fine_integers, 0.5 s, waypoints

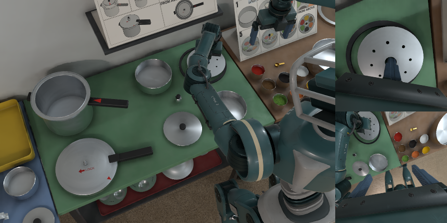R 416 6 365, 0 0 -100, 0 -100 0, 110. L 631 129 21, 9 -3 -100, -36 -93 0, 0. Base. Camera -333 556 1307, 50 -13 -86, -25 -97 0
41645,634,36515,31415,-5,5,11000,63104,12876,2137,30691,-5741,1401,0,0,0,0

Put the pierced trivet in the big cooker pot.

41640,627,36515,31414,-4,6,11000,63125,12820,2293,30699,-5750,1414,1200,-25,-7,1
